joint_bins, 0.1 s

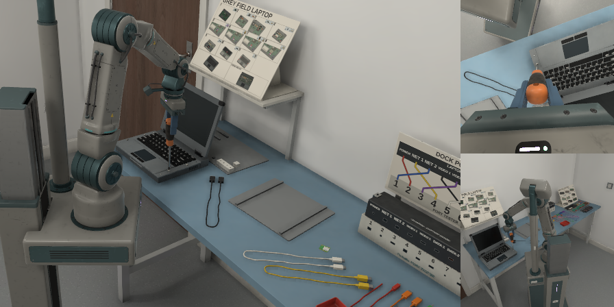R joints -56 8 2 119 1 54 35, 262 328 205, -3 -1 -100, -37 93 0, 31. Torso joints 490. Base. Camera 261 -1290 1013, 11 87 -48, 99 -9 8

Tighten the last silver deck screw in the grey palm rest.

125 128 125 128 129 127 171 50 128 128 128 128
